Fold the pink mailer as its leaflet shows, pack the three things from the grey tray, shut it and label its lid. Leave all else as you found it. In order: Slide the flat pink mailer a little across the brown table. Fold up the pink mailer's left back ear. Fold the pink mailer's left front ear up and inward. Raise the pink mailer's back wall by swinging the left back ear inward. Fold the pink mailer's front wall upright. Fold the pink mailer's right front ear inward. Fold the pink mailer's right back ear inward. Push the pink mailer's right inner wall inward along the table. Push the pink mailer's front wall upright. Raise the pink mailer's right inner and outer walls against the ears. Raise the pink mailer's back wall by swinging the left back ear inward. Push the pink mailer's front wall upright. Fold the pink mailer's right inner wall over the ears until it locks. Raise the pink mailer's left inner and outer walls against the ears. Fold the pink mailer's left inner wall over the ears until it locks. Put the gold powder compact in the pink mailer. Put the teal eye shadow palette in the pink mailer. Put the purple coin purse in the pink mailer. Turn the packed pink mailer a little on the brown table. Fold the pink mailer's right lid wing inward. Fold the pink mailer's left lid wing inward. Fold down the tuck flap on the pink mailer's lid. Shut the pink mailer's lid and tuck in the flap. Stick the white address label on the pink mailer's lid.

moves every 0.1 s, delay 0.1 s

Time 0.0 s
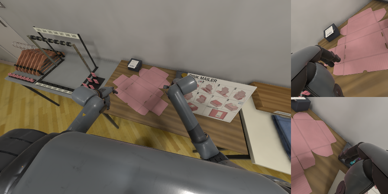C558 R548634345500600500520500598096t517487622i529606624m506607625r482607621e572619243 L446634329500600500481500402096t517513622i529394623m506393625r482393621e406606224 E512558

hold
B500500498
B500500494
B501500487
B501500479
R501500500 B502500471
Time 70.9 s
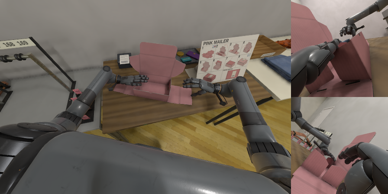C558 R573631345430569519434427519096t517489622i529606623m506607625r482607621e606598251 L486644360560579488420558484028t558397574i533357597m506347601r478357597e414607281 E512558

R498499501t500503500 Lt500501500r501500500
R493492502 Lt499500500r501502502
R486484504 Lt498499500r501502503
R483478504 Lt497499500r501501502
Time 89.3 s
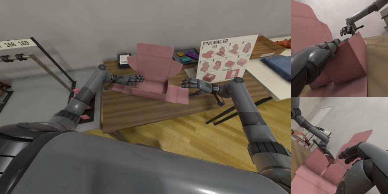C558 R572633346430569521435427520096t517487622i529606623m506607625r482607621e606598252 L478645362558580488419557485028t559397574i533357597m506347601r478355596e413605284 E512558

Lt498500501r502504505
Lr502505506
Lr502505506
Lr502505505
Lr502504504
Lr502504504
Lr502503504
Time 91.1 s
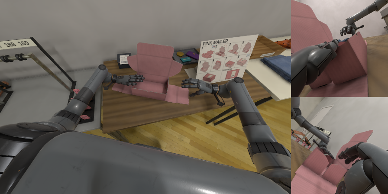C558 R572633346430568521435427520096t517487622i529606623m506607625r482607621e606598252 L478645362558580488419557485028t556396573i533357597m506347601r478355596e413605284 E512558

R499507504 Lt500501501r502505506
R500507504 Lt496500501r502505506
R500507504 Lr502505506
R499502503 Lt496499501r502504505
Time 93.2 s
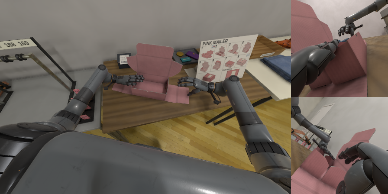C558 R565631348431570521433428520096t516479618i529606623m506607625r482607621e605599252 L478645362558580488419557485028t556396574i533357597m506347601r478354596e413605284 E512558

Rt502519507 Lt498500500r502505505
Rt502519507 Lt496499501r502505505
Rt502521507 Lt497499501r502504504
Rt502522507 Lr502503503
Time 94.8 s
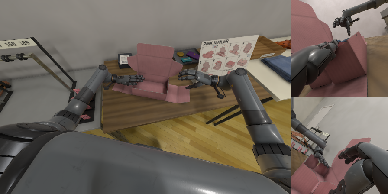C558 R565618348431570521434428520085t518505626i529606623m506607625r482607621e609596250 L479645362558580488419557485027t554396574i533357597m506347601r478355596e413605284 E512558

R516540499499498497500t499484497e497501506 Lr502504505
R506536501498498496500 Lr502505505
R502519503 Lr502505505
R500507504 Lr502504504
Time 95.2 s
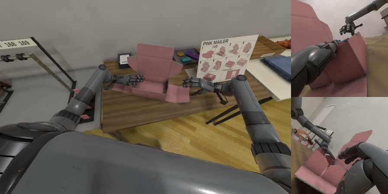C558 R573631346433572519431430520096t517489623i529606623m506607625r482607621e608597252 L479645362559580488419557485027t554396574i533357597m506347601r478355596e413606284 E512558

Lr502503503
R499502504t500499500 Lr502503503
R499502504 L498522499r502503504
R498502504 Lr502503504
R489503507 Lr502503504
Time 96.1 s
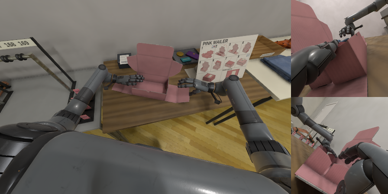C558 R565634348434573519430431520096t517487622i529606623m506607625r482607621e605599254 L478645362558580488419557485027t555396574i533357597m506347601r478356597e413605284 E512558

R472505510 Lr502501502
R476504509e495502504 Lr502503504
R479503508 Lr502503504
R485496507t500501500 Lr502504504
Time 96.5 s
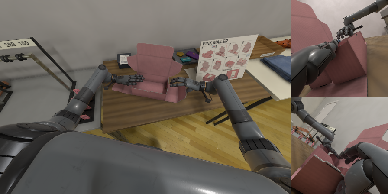C558 R554635351434573519430431520096t517487622i529606623m506607625r482607621e602601255 L478645362558580488419557484027t555396574i533357597m506347601r478355596e413605284 E512558

R489489506t500503501 Lr502503504
R491485506500500502500t500507503 Lr502504504
R491482506500500504500t501509504 Lr502503504
R489480506501500507500t501512504 Lr502503504
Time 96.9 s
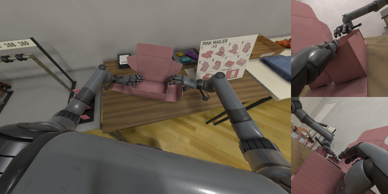C558 R549630352434573519430431520096t516480619i529606623m506607625r482607621e602600256 L478645362558580488419556484028t555396574i533357597m506347601r478356597e413605284 E512558

R488480506502500510500t501511504i500498501m500498500r500498500 L497522499t498500501r502502503
R488486506502500510500t500512505i499494502m500499500r501493500 Lr502503503
R489492506502500510500t500514505i499492502m500498500r501492500 Lt498500500r502503504
R490497505502499509500t500513505 Lr502503504
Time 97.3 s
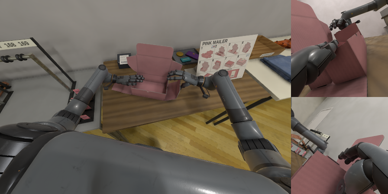C558 R546621353427565521437424518096t517481619i529604624m506606625r482605621e601601256 L478645362558580488419556484027t554396574i533357597m506347601r478356597e413605284 E512558

R490498505502499509500r500497500 Lr502502503
R491499506502500509500t501508502i500496500m500496500r500495500 L498521499t501500501r502504505
R488501506502501509500i500496500m500496500 L498521499t502501501r502504505
R487502506502501509500e490506503 Lt500500501r502504505
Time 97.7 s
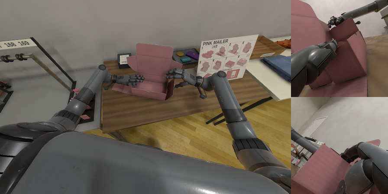C558 R542618353420556523446417515092t516492623i528597626m506604625r483598621e597604256 L478645362558580488419556485027t553396573i533357597m506347601r478354596e413605284 E512558

R486502506502500508500t500505501i500498500m500497500r500498500e490505504 Lr502504505
R491502506501500505500i500498500m500497500r500498500 Lt498500501r502504505
Rt500504501 Lr502504505
R499503504t500505501m500498500r500501500 Lr502504505
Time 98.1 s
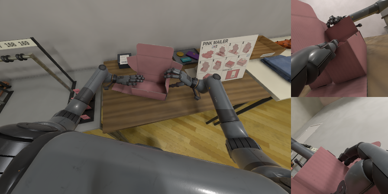C558 R537617354415546525455411512083t516497624i528593626m506600625r483595621e593606257 L478645362558580488419557485027t555396574i533357597m506347601r478355596e413606284 E512558

Rt500507501i500499500m500498500 Lr502504505
R499503504499499501500t500507501r500502500 Lr502504505
R501501504501497507500t500508501m500498500 Lr502504505
R504500504503495513500t501509501i500495500m500498500r500498500 Lr502504504
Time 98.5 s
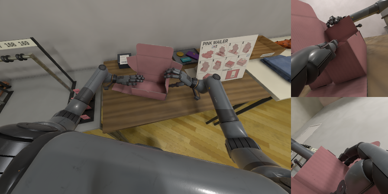C558 R537618354414546524456411512079t516499625i528592626m506597625r483597621e593606257 L478645362558580488419557485027t554396574i533357597m506347601r478355596e413606284 E512558

R505503504503496513500t501510501i500494500 Lr502504504
R503504504502498509500t501510501i500493500m500498500 Lr502504504
R501506503501500505500t500511500i500494500m500497500r500498500 Lr502504504
R501507503500500503500t500512500i500493500r500497500 Lr502505505
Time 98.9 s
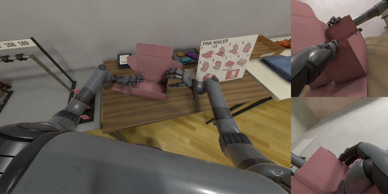C558 R539617354407531521470405507075t517502625i527590625m506595625r483595621e588607262 L478645362558580488419557484027t554396574i533357597m506347601r478357597e413605284 E512558

R500507504t500514500i499492500m500497500 Lr502505505
R498507504499500498500t501514500i499490500m500496500r500497500 Lr502504505
R498507504499500496500t501514499i499489500m500496500r500497500 Lr502503504
R497508504499500496500t501515499i499487500m500496500 Lr502503504
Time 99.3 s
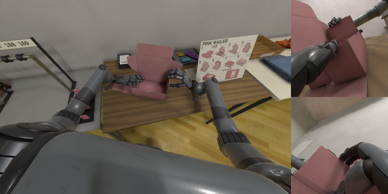C558 R540618354407529521471404506067t517507625i527590625m506592625r483594621e587607262 L478645362558580487419556484027t554396574i533357597m506347601r478359599e413605284 E512558

R497508504498500495500t501516499i499486500m500495500r500496500 Lr502502503
R496509504498500493500t501517498i499484500m500494500 Lr502502502
R494510505497500488500t501518497i499481499m500494499r500496501 Lr502501502
R492512505497500483500t501519497i498480499m500495500r500495501 Lr502501502
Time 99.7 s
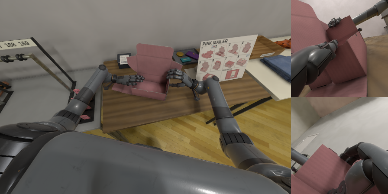C558 R540619354409537521464407508058t517513625i527589625m506586625r483592621e589607262 L478645362558580488419556484027t554396574i533357597m506347601r478357598e413606284 E512558

R491513505497500481500t501518497i498479499e516492496 Lr502501502
R490515505497501480500t501518497m500496500r500496500 Lr502502503
R490517505497501480500t501513498i498481500m500498500r500497500 L498519500r502502503
R490518505497500480500t500507499i499484500m500499500r500498500 L498517500r502502503
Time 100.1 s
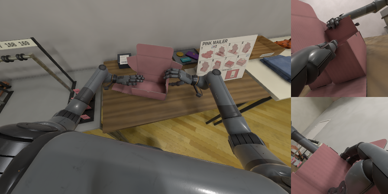C558 R538619355422559520442419511053t517517624i527590624m506584625r483592621e596603261 L478645362558580488419556484027t553395574i533357597m506347601r478354595e413606285 E512558

R490520505498500480500t500503500i499486501m500501500 L499514500r502503504
R491522504499501480500 L499512501r502504505
R491524504498501481500t499510499i498481500m500497499 L499512501r502504505
R492525504498501481500t500516498i498477499m500495499r500496500 L499512501r502505505
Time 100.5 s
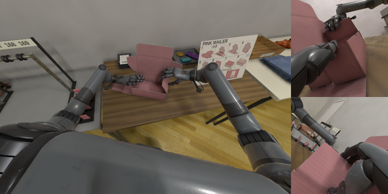C558 R535620356443580519421440514055t519517623i528592624m506585625r483593621e602597262 L478644362558581488419556484027t553396574i533357597m506347601r478353594e413605284 E512558

R493527505498501481500t501524495i498472498m500493499r500495500 Lr502506506
R494528505497501482500t501525494i498472498m500493499r500494500 Lr502505506
R493526505497501483500t501524494i498475497m500490499r500495500e501490511 Lr502504504
R494528504498501482500t501520495i499482498m500494499r500495500 Lr502505505
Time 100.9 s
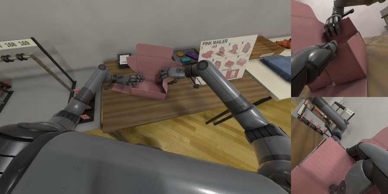C558 R534622357468593518408465518039t518523622i526578623m506579623r484588621e606590267 L478644362558581489419556485027t553396574i533357597m506347601r478355597e413606284 E512558

R495529504498501482500t500516497i499486499m500497500 Lr502504503
R492527505498500483500t500509499m500498500 Lr502505504
R489526505498501483500t500500501i500504501m500500501r500501500 L497514501r502504502
R489524505499502483500t501499501i500505501m500499500r500501500 Lt500500499r502502500
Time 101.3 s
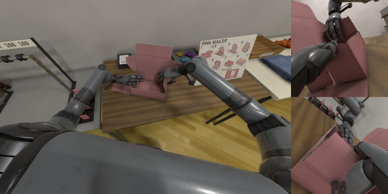C558 R534625357497599516403493522023t518529620i525562622m506573623r484584621e605584273 L478644362558581489419556485027t553396574i533357597m506347601r478356598e412606284 E512558

R494520504500502482500m500499500r500499500 Lr502501499
R499519503501503482500t500499501i500506502m500500501r500498500 L500513500r502500498
R502519503502503483500t500505500i500503501m500501501r501492500 Lt501500500r502501499
R504518503503503485500t501517498i500496500m500499500r501487500 L501513500t503501500r502500497
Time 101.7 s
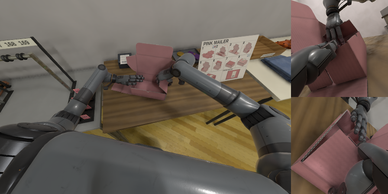C558 R533630357524596515405519526038t517515623i525568623m506572623r484583621e601582279 L478644362558581489419557485027t552396573i533357597m506347601r478355596e413606283 E512558

R504515503505503486500t502532494i499488498m500495499r501486500 Lt502500500r502500497
R504515503506503486500t504542489i499484496m500492498r500497500 L501512500t501500500r502499496
R505516503509501493500t504540489r500495499 L500512500r502499496
R505518503514497502500 Lt499500501r502499497
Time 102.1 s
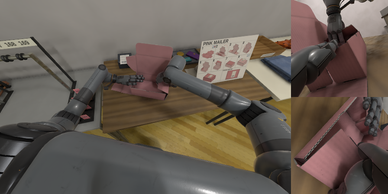C558 R535632358545587519413538533032t517515623i525559622m506569623r485573621e598581282 L479644362558581488419556485027t554395573i533357597m506347601r478353594e413606283 E512558

R506519503517495507500r500495499 Lr502499496
R505522502518493508500 L499511501r502499496
R503523502518491510500r500497500 Lr502498495
R500524502517489511500 Lr502498495
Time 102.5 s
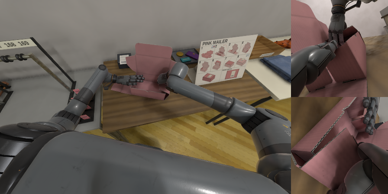C558 R537633360540584537411526538031t518511623i524554620m506565622r485573620e603585275 L478645362558581488418556484027t553395574i533357597m506347601r478352592e413606284 E512558

R500526501517488511500 L498511502r502498495
R501528501518487512500 L498511503r502499496
R501529501519486512500 Lr502500498
R504530501518489510500t507544490r500496500 Lt501500500r502501500
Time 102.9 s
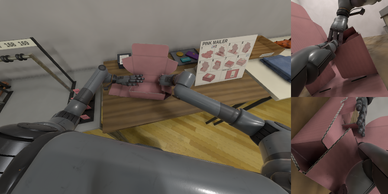C558 R537633362524580556406506533038t513510622i525561622m506567622r485576620e608588265 L478645362558581488419556485027t554396574i533357597m506347601r477348587e413606283 E512558

R500503504499500500500 L500503504499500500500t504501500r502502500
Rr500495499 Lt502500500r502502501
Lt503501500r502502500
R502508500 L501505498r502502500
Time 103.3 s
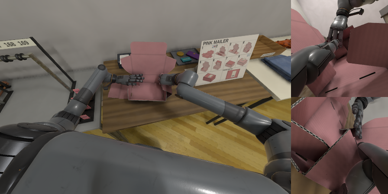C558 R537632361521581554405504531034t512512623i525559621m506566622r485579620e610584264 L478644361558581490419557486028t556396574i533357597m506347601r477349588e412606281 E512558

R503508500504500501500 L502505498r502502500
Lr502501500
Lr502501499
Lr502501499
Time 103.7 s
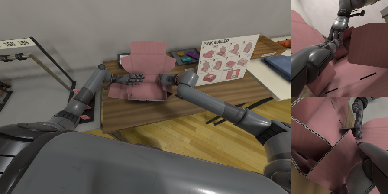C558 R537632362520581555405503530035t513511623i525559622m506566622r485579620e610585264 L478644362559580489419557485028t558397574i533357597m506347601r477350589e413606282 E512558

R501501501500500500500 Lr502501499 B500500500
Lr502501499
Lr502501499
R501503501t505541489 Lr502501499
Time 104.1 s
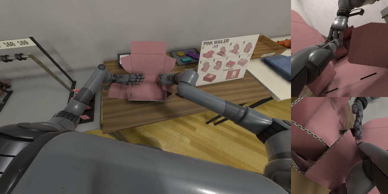C558 R537631361520582554405503530034t514512623i525559622m506566622r485578620e610584265 L478644362559580489419557485028t558397574i533357597m506347601r477350589e413606282 E512558

R500501501500500500500 Lr502501499
Lr502501499
R501501501 Lr502501499
Lr502501499
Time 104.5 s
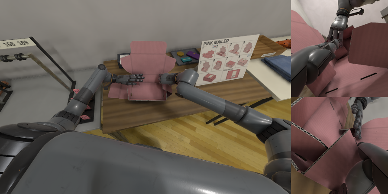C558 R537631361520582553405504530033t514513623i525559622m506566622r485578620e610583265 L478644362559580489419557485028t558397574i533357597m506347601r477350589e413606282 E512558

R500501501500500500500 Lr502501499
Rt504541489 Lr502501499
Lr502501499
Lr502501499
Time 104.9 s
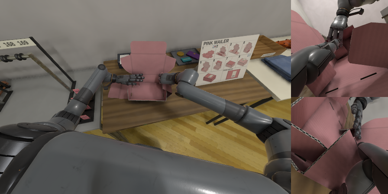C558 R537631361520582553405504530032t514513623i525559622m506566622r485578620e610583265 L478644362559580490419557485028t558397574i533357597m506347601r477350589e413606282 E512558

R501502501 Lr502501499
R502505501502500500500t503537491i500496499m500501500 L501501497r502501499
R503510500506500500500t503535492i500497499 L501494495r502501499
R503512500506500500500t502534493i500498500 L501488495496501501500r502500498
Rt503534493r501497501 L501484498491500501500r502499497
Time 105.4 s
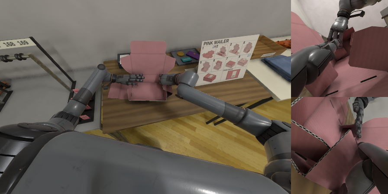C558 R537632361520580556405503531035t512512623i525559622m506567622r484580620e610585264 L478642360558581488419556485028t558397574i533357597m506347601r478352593e412606281 E512558

R504508498502501500500t505535493i500496499 L502485500487500501500r501500499
R508505496502503500500t506536492i500495498 L502487501484500501500r500501501
R512504493501505500500t506537492i500494498m500498500 L502488500483500501500
R514503492500506500500t506538491i500493498 L502488500483499501500r500499499
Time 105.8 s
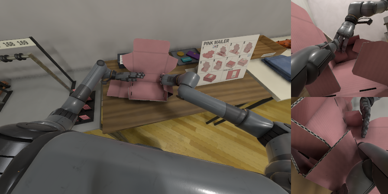C558 R539632360521581554406503533035t511512623i525560622m506568622r484581621e611585262 L479636359557577472418551474028t558397574i533357597m506347601r478355597e411603283 E512558

R514502491501506499500t506540490i499492497r501494500 L503488500483499501500
R514502491502505499500m500497499 L503488500484500501500
R513502491502505500500t504538490m500498499 L502489499484500501500
R513502491501505500500i500494498 L502489499483499501500
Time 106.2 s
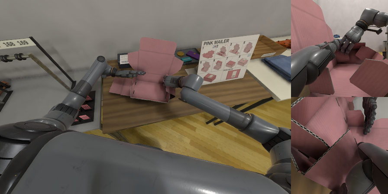C558 R545632356526582551409503541033t513513623i525560622m506567623r484580621e613586258 L480630358556569455417542463028t558397574i533357597m506347601r478354595e412601288 E512558

R511503492501504499500 L502492500487499501500
L501496501
Rt503537491m500499500 L501499500498500500500
hold
